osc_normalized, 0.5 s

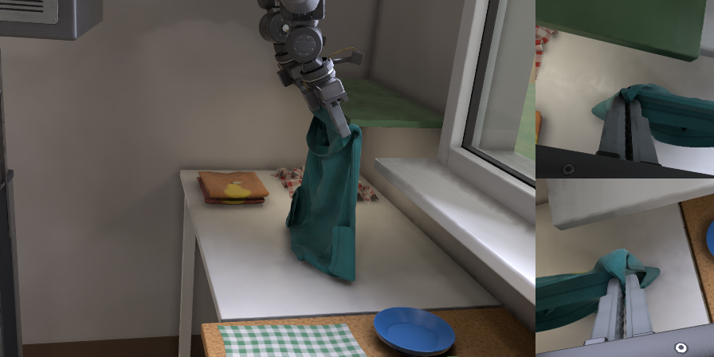R 652 -50 1072, 50 4 -87, 10 -100 1, 5. L 629 168 1074, 50 5 -87, 10 -100 0, 3. Base. Camera 316 -1285 1386, 14 94 -32, 99 -12 8

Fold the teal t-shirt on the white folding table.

[-0.236, -0.018, 0.340, -0.013, 0.164, 0.008, 0.95, -0.236, -0.022, 0.338, -0.019, 0.167, -0.010, 0.94, 0.000, 0.000, 0.000]
